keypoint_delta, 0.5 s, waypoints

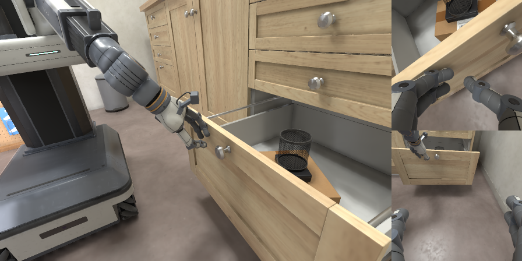R -427 86 93, 85 46 27, 36 -13 -92, 126, tips 0 -75 146, 12 74 147, -12 74 147. L -9 257 462, 56 79 25, -10 37 -93, 15, tips 0 18 145, 12 -12 145, -12 -16 146. Camera 475, -5 45 89, 99 10 0

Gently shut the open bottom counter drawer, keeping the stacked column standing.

R500500500500500500500500500 L605498556502503482497505499t500500500i500484504m500499500
